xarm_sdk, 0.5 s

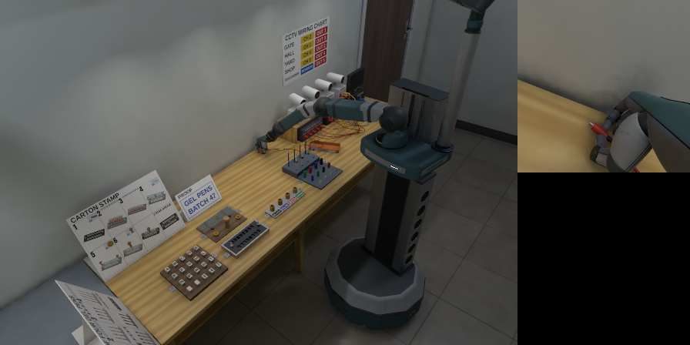R 250 -731 -4, 24 -3 -97, -8 -100 1, 2, tips 18 34 106, 18 57 108, 7 44 67. Base. Camera 1312 837 1243, -45 -67 -59, -81 59 -6
arm.set_servo_cartesian([250.3, -731.5, -4.2, 179.2, -13.8, -4.6])
arm.set_gripper_position(14)
arm.move_thumb(17.9, 33.9, 106.1)
arm.move_index(18.5, 57.2, 107.6)
arm.move_middle(6.8, 43.8, 67.2)
base.move(0.0, 0.0, 0.0)

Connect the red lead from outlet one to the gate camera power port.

arm.set_servo_cartesian([249.0, -731.7, -4.6, 179.7, -5.1, 6.4])
arm.set_gripper_position(4)
arm.move_thumb(17.9, 35.1, 104.6)
arm.move_index(18.6, 55.0, 106.6)
arm.move_middle(6.7, 43.8, 67.1)
base.move(0.2, 0.0, 0.0)
